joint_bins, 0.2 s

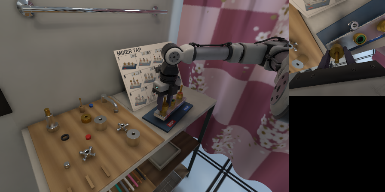R joints 67 89 -94 130 86 -88 -121, 609 -18 85, 0 0 -100, 5 -100 0, 41. Torso joints 656. Base. Camera 232 351 451, 70 -49 -53, -54 -84 5

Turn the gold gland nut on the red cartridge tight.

128 131 129 128 131 129 186 2 124 128 128 128
